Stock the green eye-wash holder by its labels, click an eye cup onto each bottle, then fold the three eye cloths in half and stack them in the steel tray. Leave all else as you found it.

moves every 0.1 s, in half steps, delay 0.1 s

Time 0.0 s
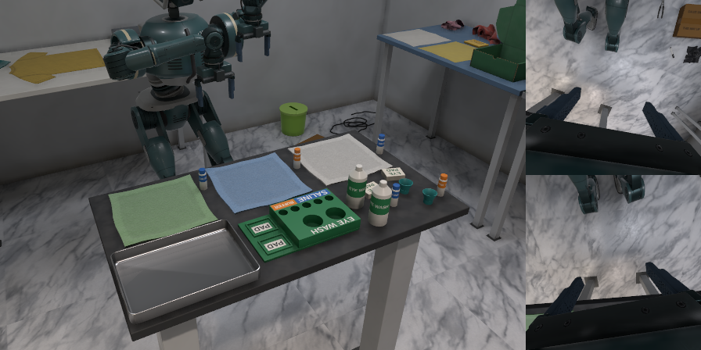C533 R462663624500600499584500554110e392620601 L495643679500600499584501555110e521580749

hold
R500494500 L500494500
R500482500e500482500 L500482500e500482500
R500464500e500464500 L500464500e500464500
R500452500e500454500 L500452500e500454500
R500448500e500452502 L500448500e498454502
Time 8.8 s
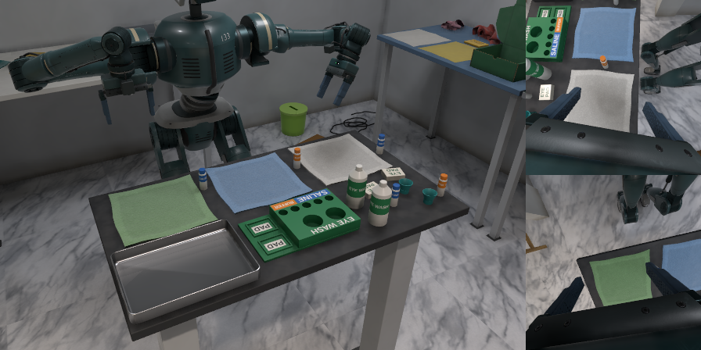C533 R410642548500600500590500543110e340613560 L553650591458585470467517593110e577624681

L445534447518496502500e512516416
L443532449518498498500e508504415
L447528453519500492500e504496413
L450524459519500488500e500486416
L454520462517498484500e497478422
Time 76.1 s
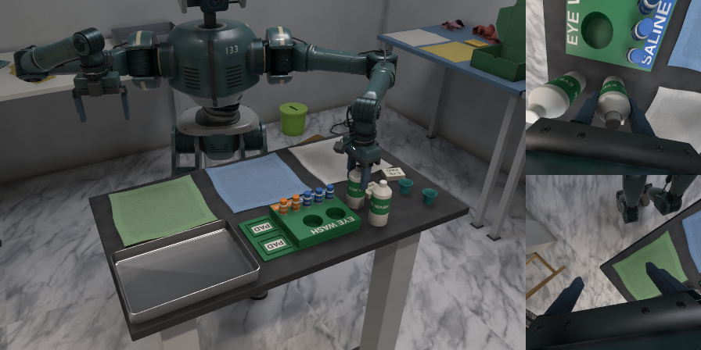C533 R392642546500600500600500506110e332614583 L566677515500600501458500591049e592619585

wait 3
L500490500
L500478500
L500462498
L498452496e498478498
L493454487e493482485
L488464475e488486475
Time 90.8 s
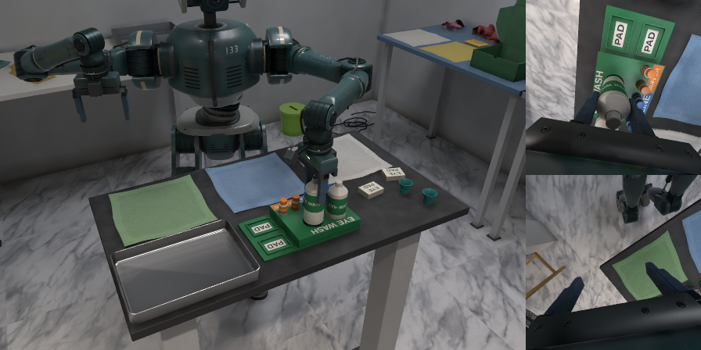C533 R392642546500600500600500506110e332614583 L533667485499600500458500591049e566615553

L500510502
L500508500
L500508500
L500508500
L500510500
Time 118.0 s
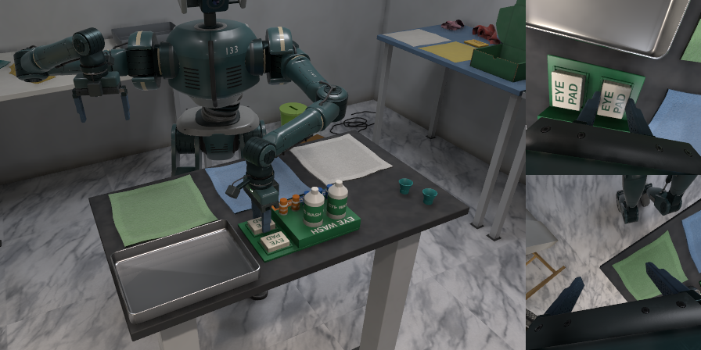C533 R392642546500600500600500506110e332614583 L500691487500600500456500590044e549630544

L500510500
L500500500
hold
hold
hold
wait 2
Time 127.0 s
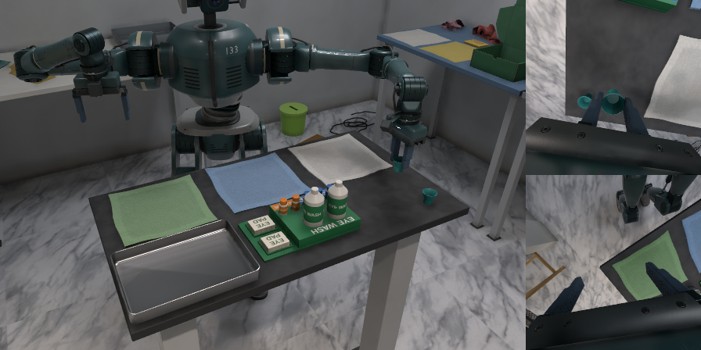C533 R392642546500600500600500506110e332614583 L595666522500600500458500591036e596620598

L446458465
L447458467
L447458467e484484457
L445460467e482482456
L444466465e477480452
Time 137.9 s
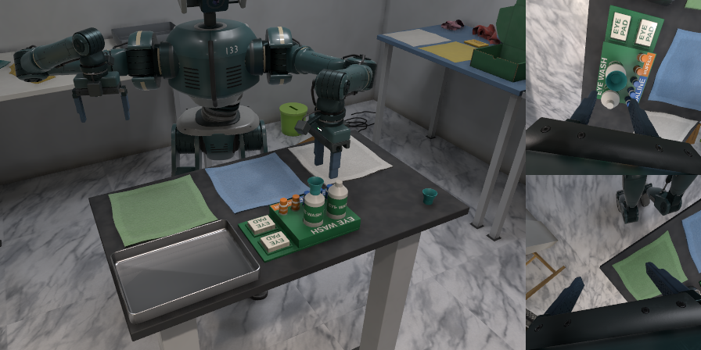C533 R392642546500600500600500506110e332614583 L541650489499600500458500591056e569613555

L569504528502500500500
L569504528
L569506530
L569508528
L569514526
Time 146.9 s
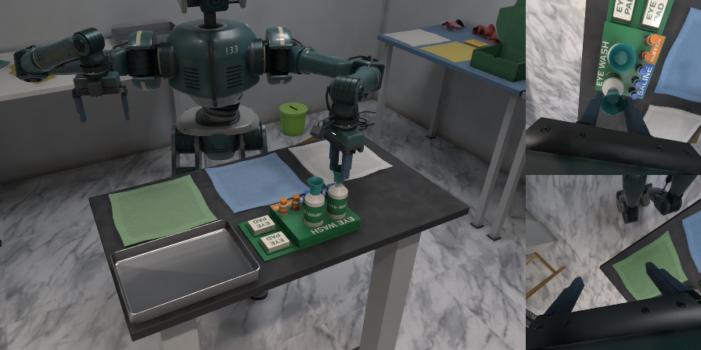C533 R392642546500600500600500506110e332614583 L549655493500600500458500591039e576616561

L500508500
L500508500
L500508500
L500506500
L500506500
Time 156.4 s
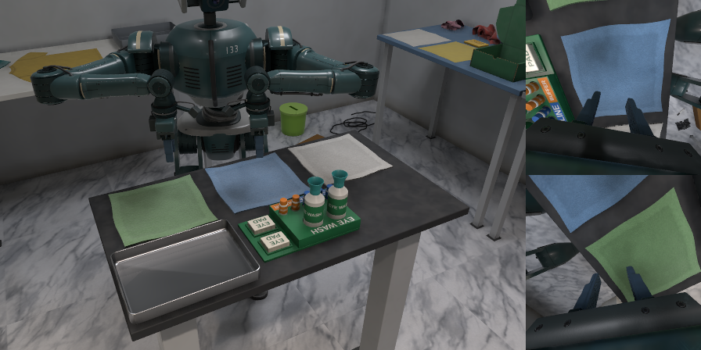C533 R437667537500600500509500400046e362615543 L500667543501600500492500600046e572619558

R502500500 B501501554
B502501563
B502500566
B501500566
B501500560
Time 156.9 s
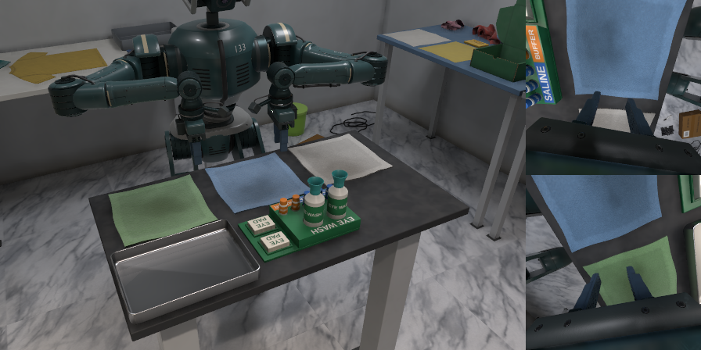C533 R457667533500600500530500405046e380615524 L517667552500600500470500595046e583619580

B501501549
B501501535
B500500518
hold
hold
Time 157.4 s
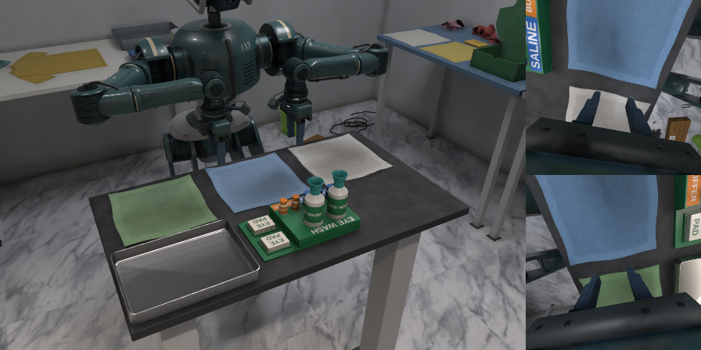C533 R470667533500600499543500410046e398615512 L526667560500600500457500591046e589619600

hold
hold
hold
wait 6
R500510500 L498510498
R502522502 L496522498
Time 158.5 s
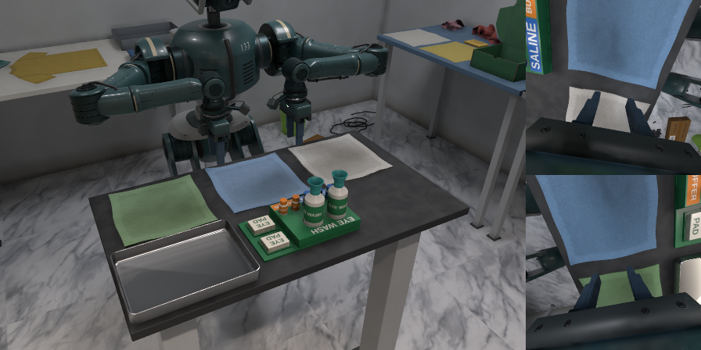C533 R469667533500600499543500410046e397615512 L526667560500600500458500591046e589619600

R504534504 L494534497
R504542504 L491540495
R504546502 L489544493
R504546502 L489546493
R504544504 L489546495
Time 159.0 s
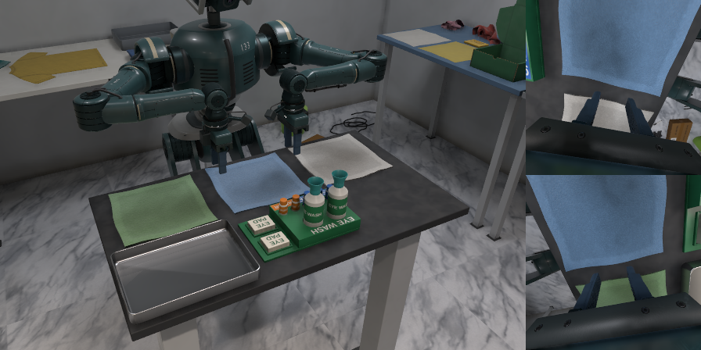C533 R470676534500600500543500410046e399620511 L524676559500600500458500591046e587624598

R504546504 L489546495
R504546504 L489546493
R504544504 L491544493500498502500
R502536502 L493536495
R502526502 L494524497
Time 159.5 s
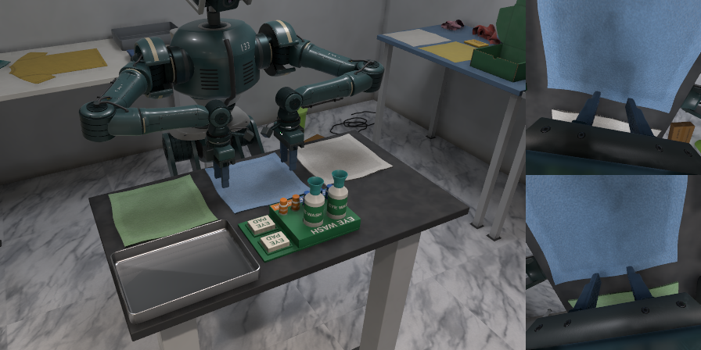C533 R471689535500600500543500410046e401626511 L521689557500600500457500590046e585631596

R502514500 L496514498
R500504500
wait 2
R500500500
R500502500 L500502500
R500504500 L500504500
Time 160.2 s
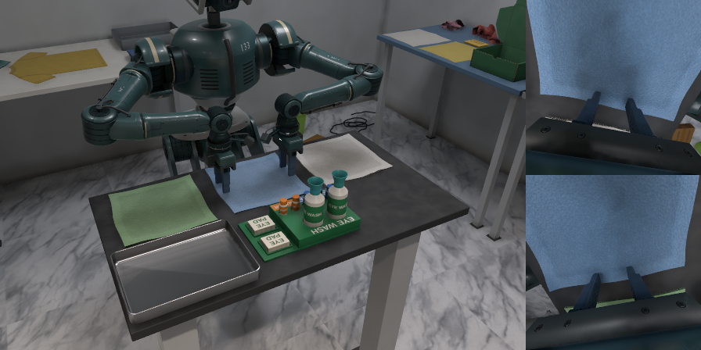C533 R472692535500600500543500410046e401628511 L521692557500600500457500590046e585633595

R500506500 L500506500
R500506500 L500506500
R500506500 L500506500
R500504500 L500506500
R500504500 L500506500
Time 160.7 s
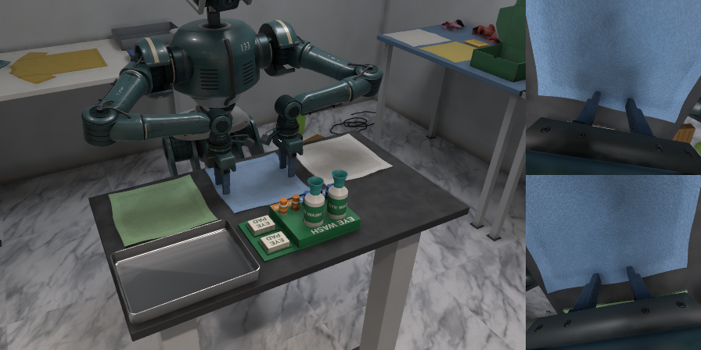C533 R472694535500600500543500410046e401629511 L521694557500600500457500590046e584634595

R500504500 L500506500
R500506500
hold
hold
R500504500
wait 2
R500504500502500500494 L500506500500500500495
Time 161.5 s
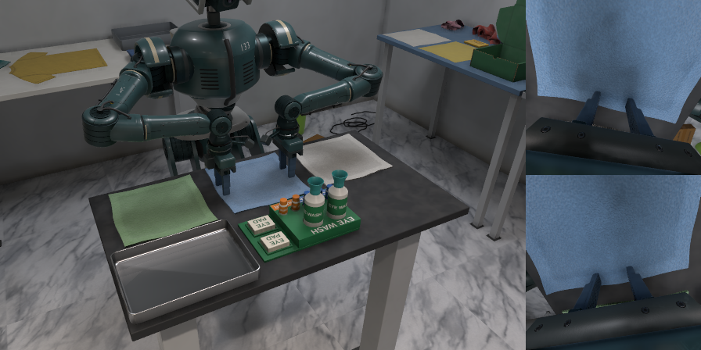C533 R472694535500600500543500410046e401629511 L521694557500600500457500590046e584634595

hold
hold
R500506500
R500506500500500500495 L500504500500500500494
hold
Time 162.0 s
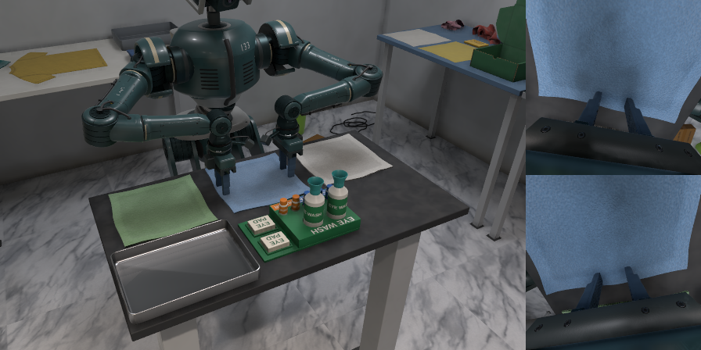C533 R472694535501600500543500410038e401629511 L521694557500600500457500590038e584634595

L500506500
hold
R498504500500500502494 L500506500500500500495
hold
R500506500
hold
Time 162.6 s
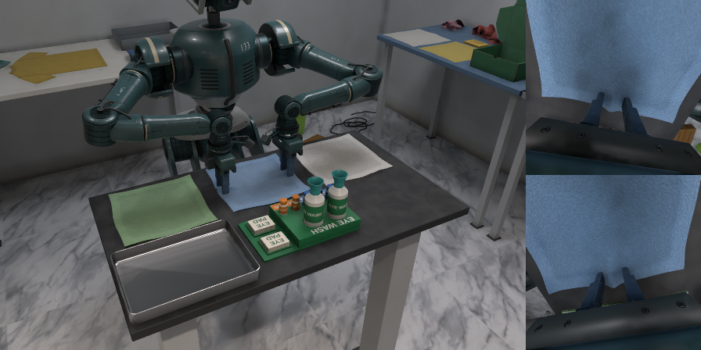C533 R472694535500600499543500410032e401629511 L520694557500600500457500590033e584634595

R498506500502500500495 L500504500500500500494
hold
L502506500
hold
R498504502500500502494 L502506500500500500495
R498506500
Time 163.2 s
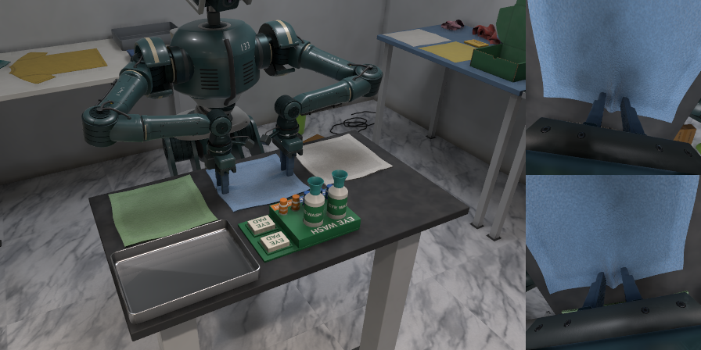C533 R472694535501600500543500410028e401629511 L520694557500600500457500590028e585634596

R500506500
hold
R500506500500500500495 L500506500502500500494
hold
hold
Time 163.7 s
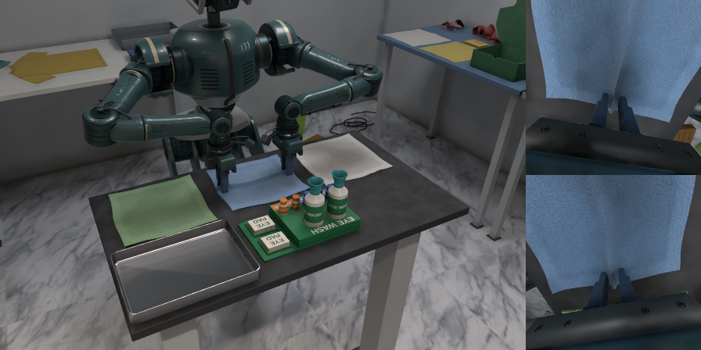C533 R472694535500600499543499410018e401629511 L520694557500600500457500590018e584634595

hold
R498504502502500500494 L500506500500500500495
hold
R498506500
hold
R498506500500502502496 L502504500500500500495
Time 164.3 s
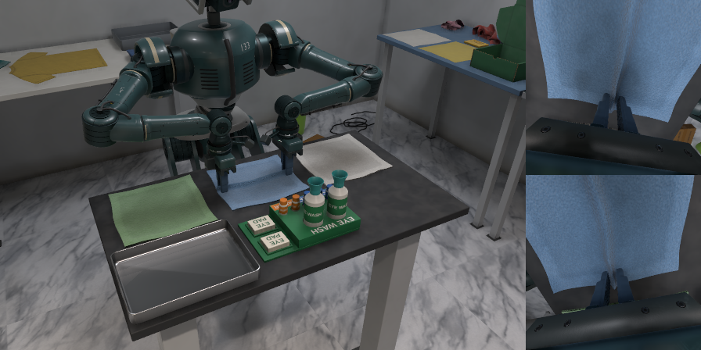C533 R472694535501600500543500410013e401629511 L520694557500600500457500590015e584634595

hold
L500506500
hold
R500506500500500500497 L500506500500500500497
hold
L500506502
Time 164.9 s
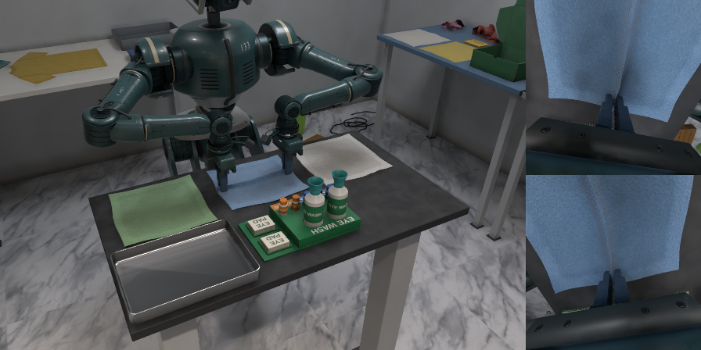C533 R472694535500600500543500410006e401629511 L521694556500600500457500590006e584634595

hold
hold
R500506500502500500490 L500506502502500500490
hold
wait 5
R500498500 L500500502
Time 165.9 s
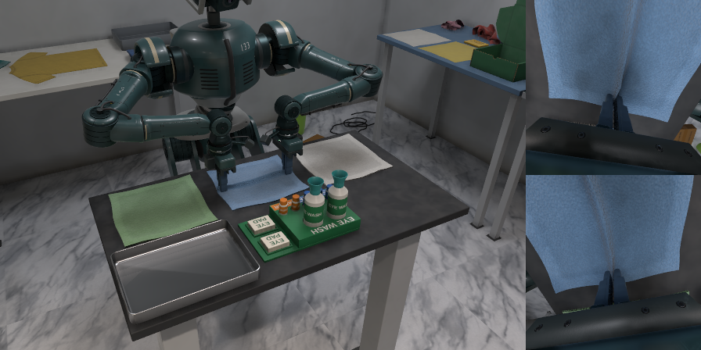C533 R472694535500600500543500410004e401629511 L521694556500600500457500590005e584634595

R500488500 L500490502
R500476498 L500478502
R500466498 L500468502
R500464500 L500464500
R500464500 L500464500
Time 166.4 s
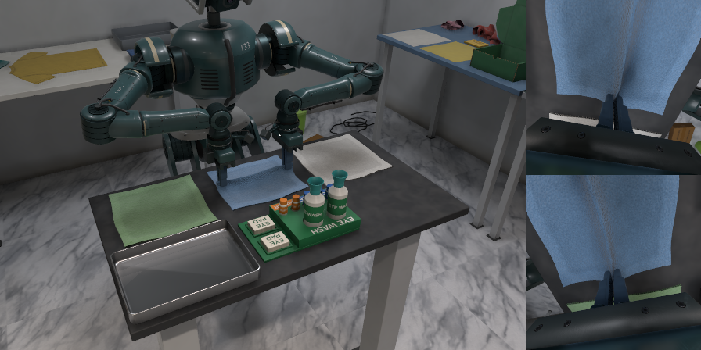C533 R472689535500600500543500410004e401627511 L520688557500600500457500590005e585632595

R500464500 L500464500
R500464500500498500500 L500464500
R500464500 L500464502
R500464500 L500464502500498500500
R500462500 L500464500
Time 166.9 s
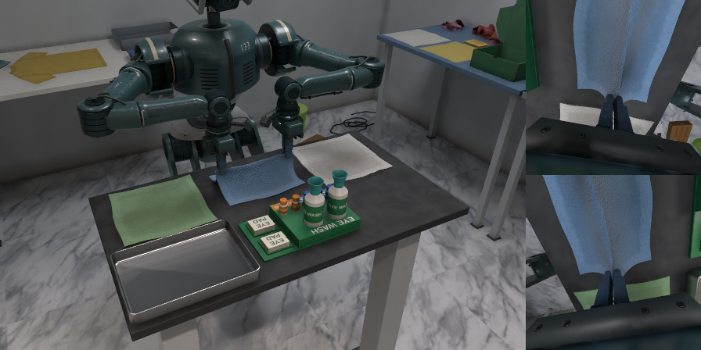C533 R472679535500600500543500410004e400622511 L520678557500600500457500590005e585627595

R500464500500500502500 L502464500
R500464498 L500464500
R500464498 L500464502
R500464500 L500464500
R500464500 L500466500
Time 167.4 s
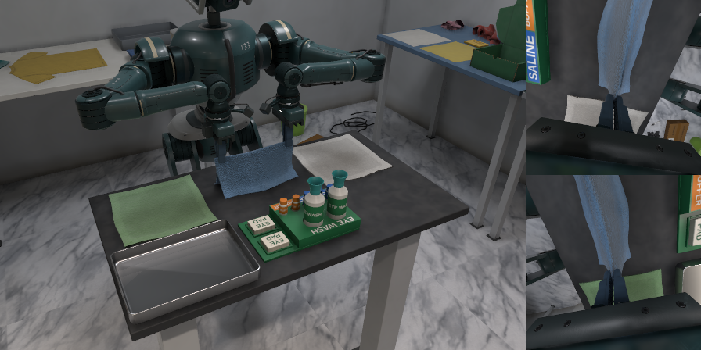C533 R472669534500600500543500410004e401618511 L520668557500600500457500590005e585622594

R500464500 L500464500
R500464500 L500464502
R500464500e500474502 L500464502
R500462498 L500464500
R500464500 L500464500
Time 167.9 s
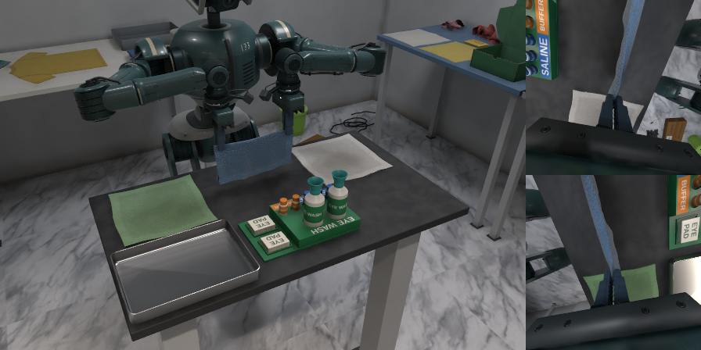C533 R472659534500600500543500410004e401612511 L520659557500600500457500590005e585617594

R500466500 L500466500e498472500
R500472500 L500472500e498468502
R500480500500498500500 L500480502e498478502
R500490500 L502490502e498488502
L502496500
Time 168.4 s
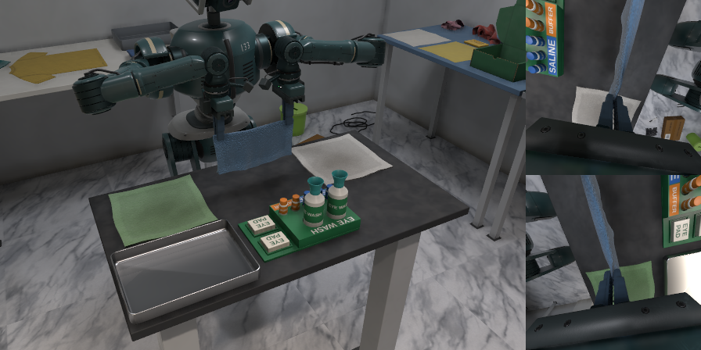C533 R472651534500600500544500410004e402608512 L520651558500600500457500590005e584610594

hold
hold
hold
hold
hold
